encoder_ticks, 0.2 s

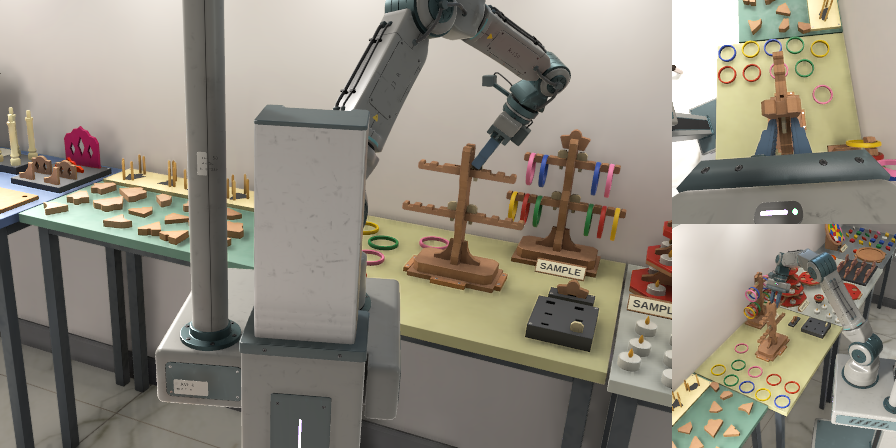R joints 29 36 -24 84 39 83 47, 504 -292 272, 16 48 -86, 94 -33 0, 19. Torso joints 512. Base. Camera -1018 -86 692, 93 6 -36, 8 -100 4
2374,2454,1778,3008,2496,2991,2578,19,512,0,0,2048

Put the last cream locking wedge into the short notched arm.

2381,2449,1772,2983,2484,3017,2588,19,512,0,0,2048
